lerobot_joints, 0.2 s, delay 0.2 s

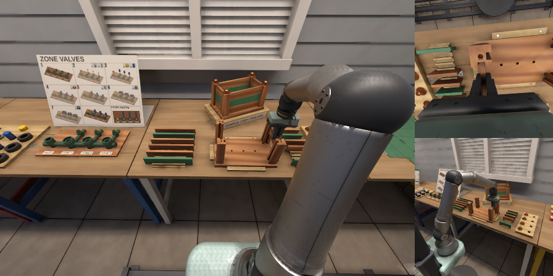R joints 21 21 4 98 -2 61 -16, 519 -155 956, 0 0 -100, 1 100 0, 10. Torso joints 432. Base. Camera 14 151 1446, 71 1 -71, 1 -100 0
{"j1.pos": 21.3, "j2.pos": 21.3, "j3.pos": 4.3, "j4.pos": 98.2, "j5.pos": -1.9, "j6.pos": 60.8, "j7.pos": -15.9, "grip.pos": 9, "t1.pos": 432.0, "forward.pos": 0.0, "left.pos": 0.0, "turn_left.pos": 0.0}

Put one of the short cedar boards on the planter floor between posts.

{"j1.pos": 20.9, "j2.pos": 26.4, "j3.pos": 3.9, "j4.pos": 103.3, "j5.pos": -2.4, "j6.pos": 50.5, "j7.pos": -15.5, "grip.pos": 0, "t1.pos": 432.1, "forward.pos": 0.0, "left.pos": 0.0, "turn_left.pos": 0.0}
